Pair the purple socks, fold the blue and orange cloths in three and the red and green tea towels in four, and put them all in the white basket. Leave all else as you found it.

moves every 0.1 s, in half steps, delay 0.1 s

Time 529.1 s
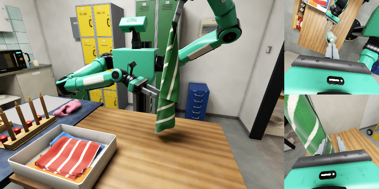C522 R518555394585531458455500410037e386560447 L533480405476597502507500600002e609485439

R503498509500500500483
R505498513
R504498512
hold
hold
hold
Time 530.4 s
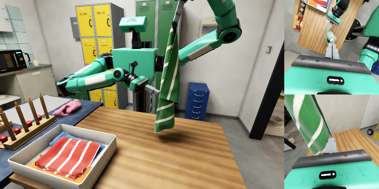C522 R520555397585531458455500410000e387562447 L533480405476597502507500600002e609485439

hold
hold
hold
hold
hold
R497498501500500500530
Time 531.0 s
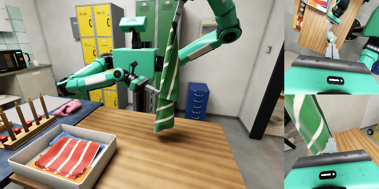C522 R520555397585531458455500410000e387562447 L533480405476597502507500600002e609485439

R494498498
R492500494
R490502490
R491502489
R495502494
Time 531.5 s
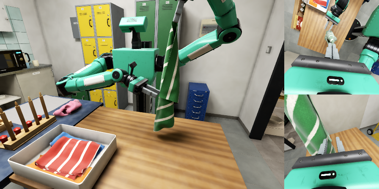C522 R518556394585531458455501410030e386561447 L533480405476597502507500600002e609485439

R498502496
hold
hold
hold
hold
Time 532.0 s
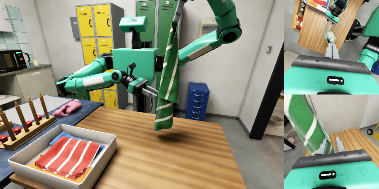C522 R518557393585531458455501410030e386561447 L533480405476597502507500600002e609485439

hold
hold
R501498503
R504500501
R508502498
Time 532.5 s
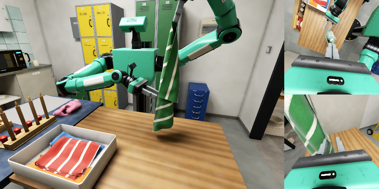C522 R518557393585531458455501410030e386561447 L533480405476597502507500600002e610485439

R511502498
R514502497
R515502496
R512502496e512494494
R509502497
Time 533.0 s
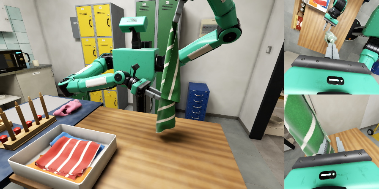C522 R522558391585531458455501410030e390562445 L533480405476597502507500600002e610485439

R507500500
R504500501
R502498501
hold
hold
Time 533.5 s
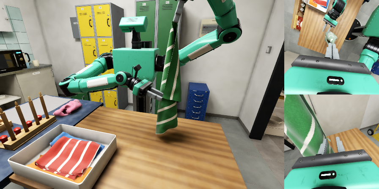C522 R523558391585531458455501410030e391561445 L533480405476597502507500600002e610485439

hold
hold
hold
hold
hold
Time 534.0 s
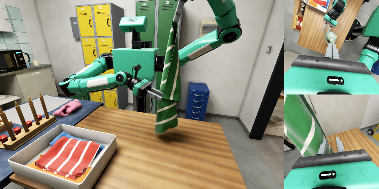C522 R523558391585531458455501410030e391561445 L533480405476597502507500600002e610485439

hold
hold
hold
hold
hold
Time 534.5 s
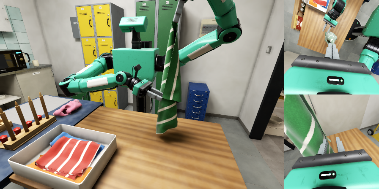C522 R523558391585531458455501410030e391561445 L533480405476597502507500600002e610485439

hold
hold
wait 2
R501498503
R502498501
R502500497
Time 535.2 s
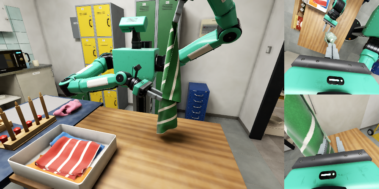C522 R524558391585531458455501410030e392561445 L533480405476597502507500600002e610485439

R503500495
R502500497
R501498498
R501498498
R501498498
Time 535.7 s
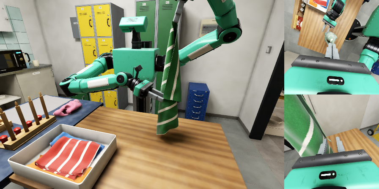C522 R525559389585531458456501410030e393561444 L533480405476597502507500600002e610485439

hold
hold
hold
hold
hold
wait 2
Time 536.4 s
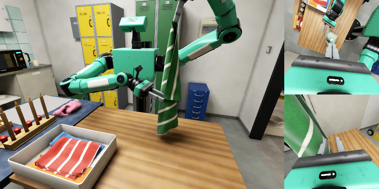C522 R525559389585531458455501410030e393561444 L533480405476597502507500600002e610485439

hold
hold
hold
hold
hold
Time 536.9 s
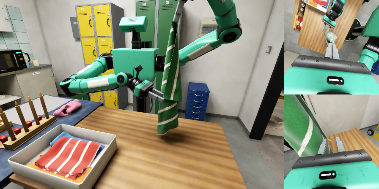C522 R525559389585531458455501410030e393561444 L533480405476597502507500600002e610485439

R499498504500500500470
R504498512
R506496519
R506496516
hold
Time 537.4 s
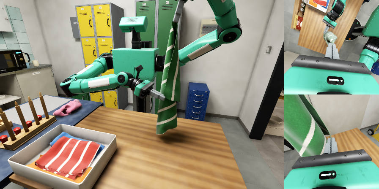C522 R526559390585531458455501411002e394562444 L533480405476597502507500600002e610485439

hold
hold
hold
hold
hold
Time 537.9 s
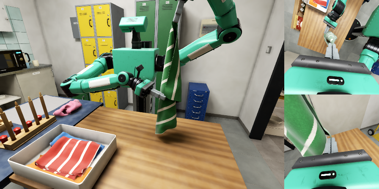C522 R526559391585531458455501410002e394562444 L533480405476597502507500600002e610485439

hold
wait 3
R491496506499500502500 L498498503498504499500
R482492509501498506500 L499498502498508499500
R472484512503498507500 L499498502497512498500e497496501
R465480512504498508500 L500498500496516499500
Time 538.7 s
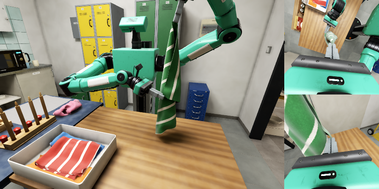C522 R523557392585534459456500410002e391559445 L533480404477597502512501599002e609485439

R460478516505498511500 L501498498494520498500e499494504
R457474514505496513500 L502498497494522498500e498492506
R455472513505496513500 L502498497494524498500e497492505
R454470510507496515500 L505500493492526497500e496494502
R458470508506498516500 L503500492492528497500e494494501
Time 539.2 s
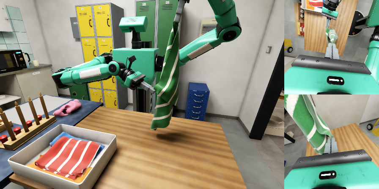C522 R513552394582544462458500409002e384550446 L534481403478598502530505595002e609483441

R461470504505498518500 L504500491492530497500e496494499
R462468503504498519500 L505502489491530496500e497496498
R461468500504500519500 L505504486491528496500e495498497
R463468501504500519500 L506504485492530497500e495500497
R462466498502500518500 L505502482492530497500e495502494
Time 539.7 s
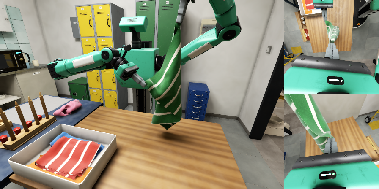C522 R502544394573558465459497409002e379536447 L536482399481598500555510583002e609482441

R463466497502498518500 L508504478489530498500e496502492
R466466496504498519500 L508506478489530498500e496504492
R469466496504500519500 L508506478492530497500e494506491
R471466497504500519500 L508506478492530497500e494504491
R469466496504500519500 L506506477491530496500e496500495
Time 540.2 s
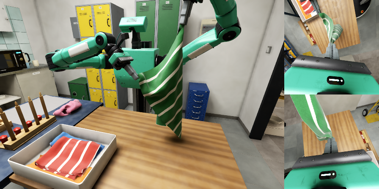C522 R494535393562571468461493408002e379525448 L538484392483599498576514564002e608483440

R469466496502500518500 L506506477489530498500e497496501
R472468495501500520500 L508508478489530498500e498500499
R475468495501498520500 L509508477489530498500e501506496
R476466493500500522500 L509510472488528499500e501504498
R475468490500500522500 L509514472488528499500e503500502
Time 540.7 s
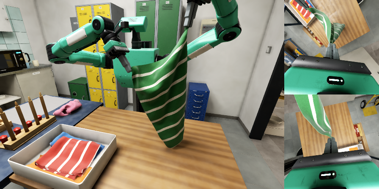C522 R486527390549582469463488408002e382513449 L540486385484599494591517539002e608483440

R475468490500500522500 L509514472487528498500e503504499
R475468490500500522500 L509514472487530498500e503512492
R475470490500500522500 L510518471489530498500e502516489
R479468488500500522500 L510518468489528498500
R479468488500500522500 L509518470488528499500
